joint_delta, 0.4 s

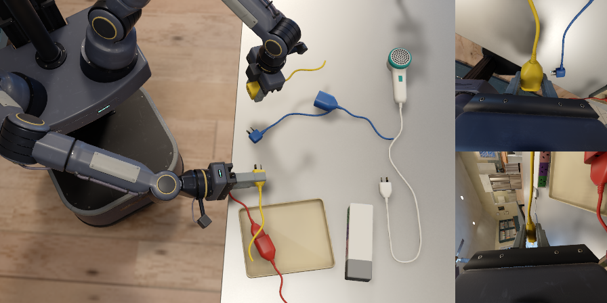R joints -24 72 15 53 60 24 -12, 632 299 137, 32 90 -29, -7 -28 -96, 19. L joints 38 20 9 86 -9 75 58, 404 423 87, -6 -27 -96, 99 -11 -3, 39. Torso joints 470. Camera 997 73 1401, -34 15 -93, 49 87 -4

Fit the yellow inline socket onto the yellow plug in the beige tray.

R500500500500500500499481 L448520482464541492705461
